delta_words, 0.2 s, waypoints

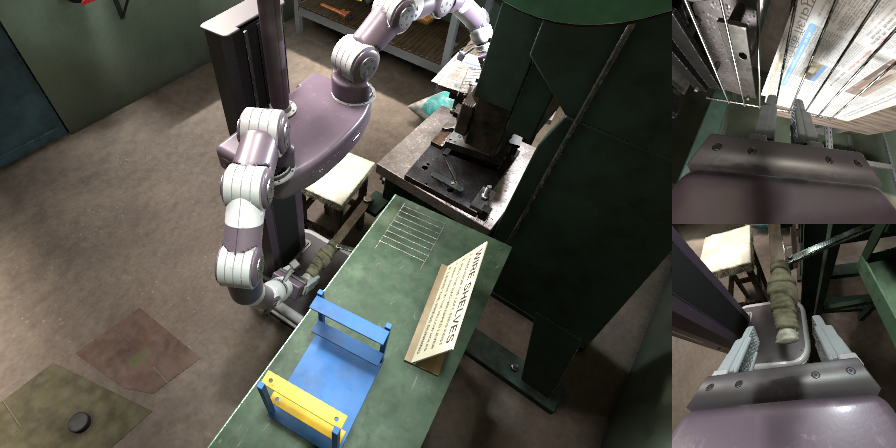R -90 1133 690, 43 58 70, 85 1 -53, 75. L 586 857 1341, 51 84 -21, 38 0 92, 24. Base. Camera 1786, 1 79 62, 100 -1 0

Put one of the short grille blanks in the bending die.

R right 0 tipaway 0 L right 37 down 4 near 26 ccw 1 close 24 B500500500
